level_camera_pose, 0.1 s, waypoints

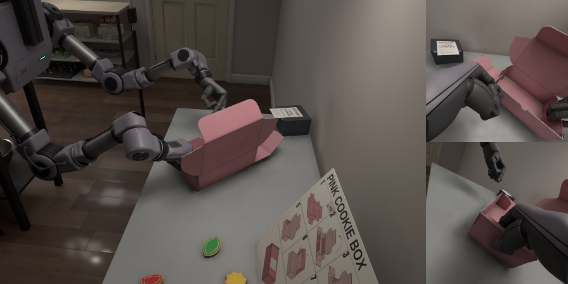R -83 654 840, 20 96 22, 72 -29 63, 5, tips 15 33 125, 21 54 124, 5 53 123, -12 43 56, -28 41 51. L 11 573 1037, -17 65 -74, -98 -14 10, 0, tips 23 -47 82, 20 -48 125, 5 -44 76, -11 -40 70, -27 -38 62. Base. Camera 1506, 1 56 83, 100 -2 0
R479664460520596522572471563005t500500500i500500500m500500500r500500500l500500500 L503643509483565426402486510000t500500500i500500500m500500500r500500500l500500500 B500500500

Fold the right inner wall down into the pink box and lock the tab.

R479664460520595522572470563000t498514496i499490495m500494497r500500501 Lt499501499i500499500m500501498r500500496l500500499
